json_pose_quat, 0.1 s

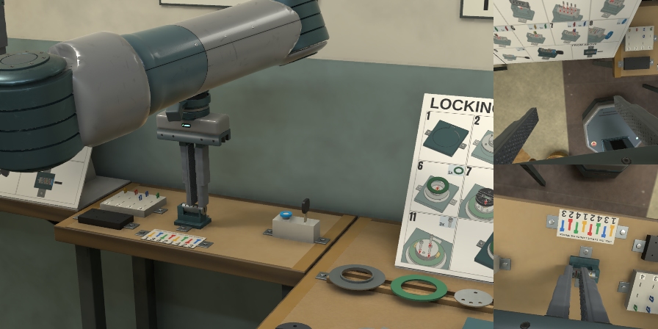R 688 -151 55, 4 0 -100, 9 100 0, 13. L 613 272 306, 0 0 -100, 0 -100 0, 128. Camera -635 -754 590, 89 34 -31, 35 -94 -2
{"right": {"position": [0.688, -0.151, 0.055], "rotation": [0.021, 0.045, 0.999, -0.001], "gripper": 0.013}, "left": {"position": [0.613, 0.272, 0.306], "rotation": [0.001, 1.000, 0.001, -0.001], "gripper": 0.128}}

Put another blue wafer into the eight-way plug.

{"right": {"position": [0.692, -0.140, 0.064]}, "left": {"rotation": [0.001, 1.000, 0.002, -0.001]}}
